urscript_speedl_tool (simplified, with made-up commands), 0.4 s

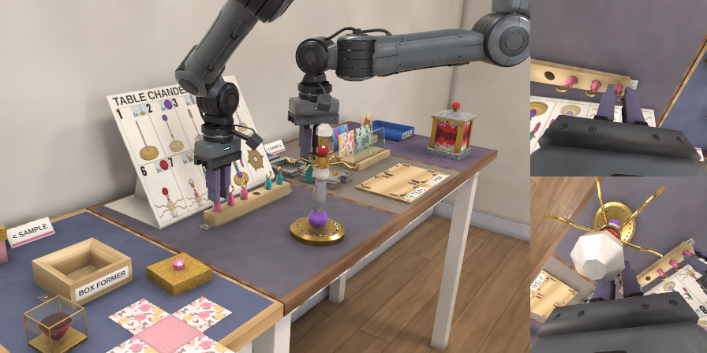R 106 325 1031, 0 100 0, -95 0 -30, 17. L -89 413 1018, 0 100 0, -63 0 -78, 18. Base. Camera 483, 1 34 94, 100 -3 0

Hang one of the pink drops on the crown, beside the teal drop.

right: speedl(in_tool([0.004, 0.000, 0.003, 0.00, 0.00, 0.00]), a=5)
right: rq_move(170)
left: speedl(in_tool([0.000, 0.000, 0.000, 0.00, 0.00, 0.00]), a=5)
left: rq_move(229)
set_base([0.000, 0.000, 0.000])
